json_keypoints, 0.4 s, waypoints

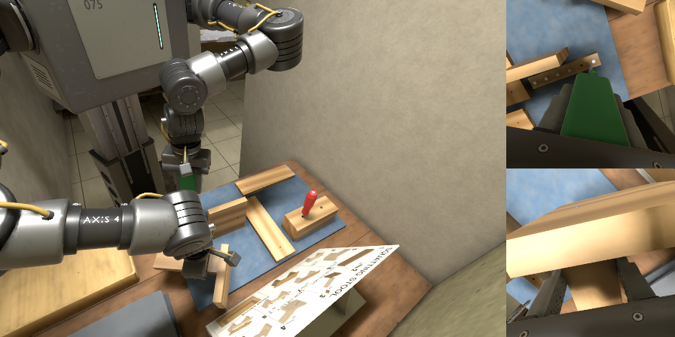R 485 -150 121, -9 21 -97, 53 -82 -22, 55. L 350 -61 236, 2 -7 -100, -83 -56 2, 42. Base. Camera 712 -336 723, -38 63 -68, 81 58 9
{"right": {"points": [496.6, -174.4, 238.2, 465.5, -119.0, 129.7, 505.2, -180.2, 112.9]}, "left": {"points": [348.2, -53.2, 355.6, 324.6, -78.7, 236.6, 375.8, -44.1, 235.1]}, "base": [0.0, 0.0, 0.000]}

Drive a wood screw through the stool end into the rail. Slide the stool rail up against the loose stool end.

{"right": {"points": [499.1, -161.7, 241.6, 482.2, -111.1, 129.3, 498.3, -172.8, 117.8]}, "left": {"points": [348.8, -79.6, 347.6, 328.3, -94.6, 227.4, 370.8, -64.3, 227.7]}}
